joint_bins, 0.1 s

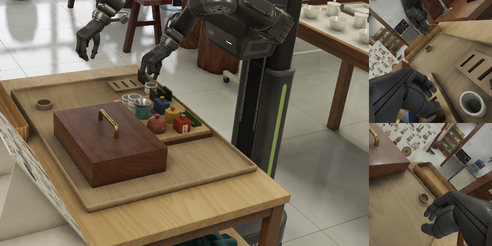R joints 117 29 -121 100 74 -51 70, 582 -78 950, 0 1 -100, 98 17 0, 13, tips 12 26 105, 20 52 106, 5 52 105, -8 33 55, -17 33 50. L joints 119 17 -123 133 59 -70 123, 405 24 894, 0 0 -100, -100 1 0, 16, tips 12 -25 105, 20 -54 106, 5 -53 106, -9 -34 52, -18 -33 48. Torso joints 644. Base. Camera 1219 1521 1614, -48 -75 -46, -86 50 9

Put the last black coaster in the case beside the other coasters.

128 128 128 128 128 128 128 39 128 128 128 128 128 128 128 128 128 128 128 128 128 128 128 129 113 133 119 136 127 132 53 128 128 128 128 128 128 128 128 128 128 128 129 128 128 129 127 128 128 128
